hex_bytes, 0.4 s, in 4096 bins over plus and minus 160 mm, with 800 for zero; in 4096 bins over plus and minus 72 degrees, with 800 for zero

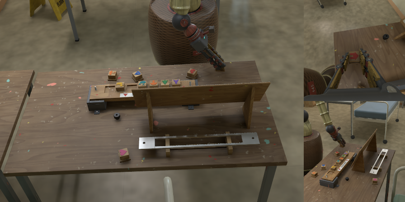R 240 1082 1349, 63 77 -10, -15 -1 -99, 35. Base. Camera 1160, -5 70 72, 100 7 0

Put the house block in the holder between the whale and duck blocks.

51BA564018258017D5D12800800800
